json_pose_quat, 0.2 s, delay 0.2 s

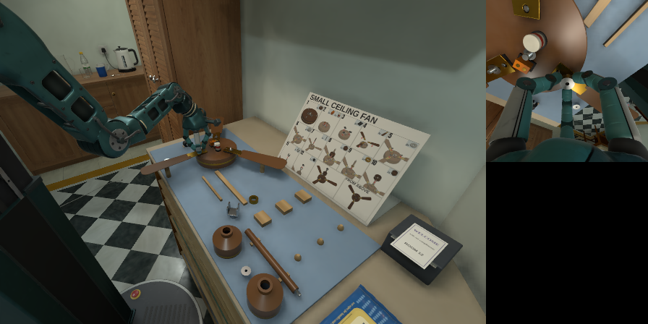R 300 403 90, 0 0 -100, -78 -63 0, 21, tips 0 -18 153, 17 10 152, -16 9 153. Base. Camera 441 -378 566, 3 81 -58, 100 -6 -2
{"arm": {"position": [0.300, 0.403, 0.090], "rotation": [0.001, 0.902, -0.433, -0.001], "gripper": 0.021, "thumb": [0.000, -0.018, 0.153], "index": [0.017, 0.010, 0.152], "middle": [-0.016, 0.009, 0.153]}, "base": [0.000, 0.000, 0.000]}

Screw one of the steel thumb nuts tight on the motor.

{"arm": {"position": [0.299, 0.403, 0.089], "rotation": [-0.002, 0.646, -0.763, -0.002], "gripper": 0.003, "thumb": [0.000, 0.002, 0.142], "index": [-0.006, -0.004, 0.137], "middle": [0.007, -0.004, 0.137]}}
